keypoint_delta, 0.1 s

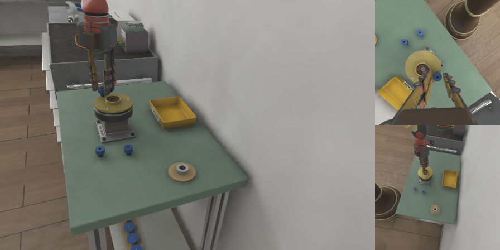R -226 365 758, -1 100 0, -97 -1 24, 33. Camera 507, 5 54 84, 100 -9 0

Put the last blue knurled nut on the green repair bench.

R500500500468500508532500492
